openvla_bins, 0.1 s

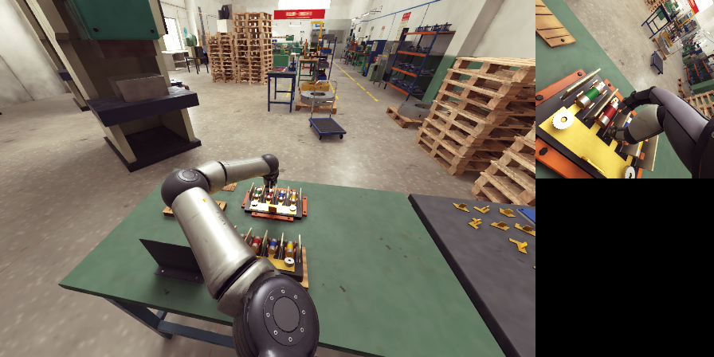R 5 46 778, -2 84 55, 18 -54 83, 32, tips 13 17 104, 20 62 105, 5 62 106, -8 33 55. Base. Head -80 38. Camera 1456, 0 -79 -62

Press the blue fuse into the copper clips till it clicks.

139 130 127 128 128 128 102 128 128 128 128 128 128 128 128 128 128 128 128 128 128 128 128 128
